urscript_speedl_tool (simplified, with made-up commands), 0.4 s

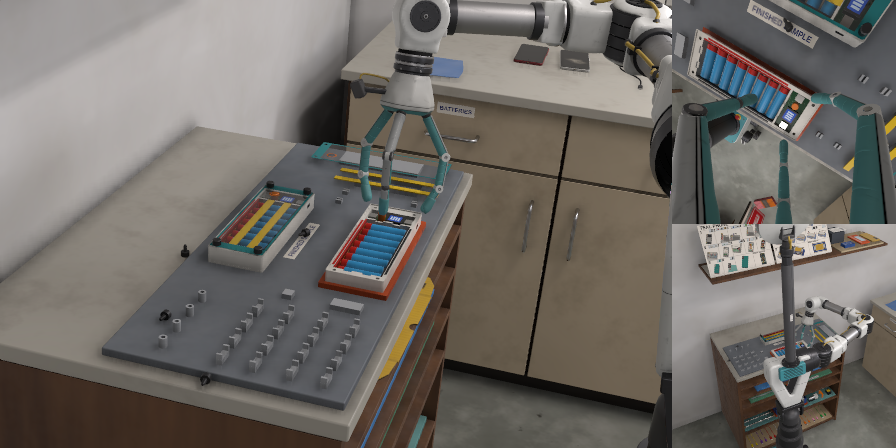R 135 692 1537, -8 97 -23, 31 24 92, 93, tips 0 -52 199, 46 27 199, -47 27 200. Base. Camera 757, 3 43 90, 100 -7 0

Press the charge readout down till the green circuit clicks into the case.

speedl(in_tool([0.000, 0.011, 0.000, -0.39, -0.01, 0.00]), a=5)
rq_move(120)
set_thumb([0.000, 0.000, 0.000])
set_index([0.000, 0.000, 0.000])
set_middle([0.000, 0.000, 0.000])
set_base([0.000, 0.000, 0.000])
